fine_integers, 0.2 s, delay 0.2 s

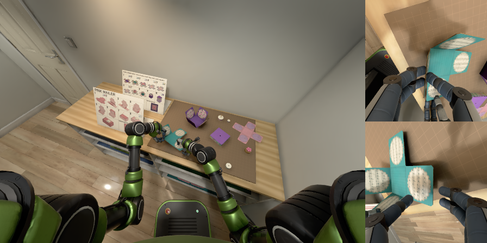R 464 5 80, 34 34 -88, -62 -62 -48, 45, tips 0 -32 146, 12 31 146, -12 31 146. L 516 131 115, 7 -25 -97, 74 -64 22, 0, tips 0 7 145, 12 -7 147, -12 -7 146. Base. Head 0 52. Camera 107 0 807, 62 0 -79, 0 -100 0
46399,521,7990,-24678,10232,-2589,4535,0,-3182,14551,1152,3052,14637,-1151,3076,14634,51640,13100,11451,26344,11733,-476,0,0,708,14535,1151,-656,14713,-1151,-656,14598,0,0,0,-16,9018

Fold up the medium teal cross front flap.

48193,2456,7153,-24595,10194,-2681,4494,0,-3186,14552,1152,3108,14639,-1152,3064,14623,51620,13102,11440,26357,11734,-459,0,0,-228,14118,1152,210,14321,-1152,280,14153,-4,3,-4,-11,9019
